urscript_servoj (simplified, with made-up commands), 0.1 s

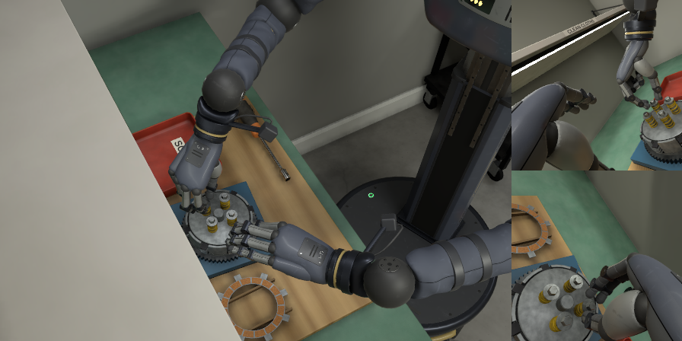R joints 20 32 -19 99 28 -71 15, 571 -265 116, 0 1 -100, 99 11 0, 16, tips 16 31 125, 24 62 126, 6 63 125, -10 40 64, -22 38 57. L joints 45 10 -46 63 104 -45 -71, 610 -92 185, 15 -60 -78, -19 76 -62, 96, tips 15 12 123, 21 -106 124, 4 -106 125, -13 -107 122, -28 -104 102. Torso joints 858. Base. Camera 999 203 1117, -44 -36 -82, -63 78 0
right: servoj([0.3469, 0.5513, -0.3280, 1.7282, 0.4839, -1.2386, 0.2678])
right: rq_move(212)
right: set_thumb([0.016, 0.031, 0.125])
right: set_index([0.024, 0.062, 0.126])
right: set_middle([0.006, 0.063, 0.125])
right: set_ring([-0.010, 0.040, 0.064])
right: set_little([-0.022, 0.038, 0.057])
left: servoj([0.7834, 0.1818, -0.8055, 1.1028, 1.8068, -0.7927, -1.2450])
left: rq_move(0)
left: set_thumb([0.015, 0.012, 0.123])
left: set_index([0.021, -0.106, 0.124])
left: set_middle([0.004, -0.106, 0.125])
left: set_ring([-0.013, -0.107, 0.122])
left: set_little([-0.028, -0.104, 0.102])
set_torso([0.858])
set_base([0.000, 0.000, 0.0000])

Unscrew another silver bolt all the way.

right: servoj([0.3522, 0.3765, -0.3243, 1.7438, 0.0398, -1.4760, 0.7401])
right: rq_move(213)
right: set_middle([0.006, 0.063, 0.126])
right: set_ring([-0.010, 0.040, 0.065])
right: set_little([-0.021, 0.039, 0.058])
left: servoj([0.7837, 0.1814, -0.8045, 1.1002, 1.8081, -0.7936, -1.2477])
set_base([0.000, 0.000, -0.0001])
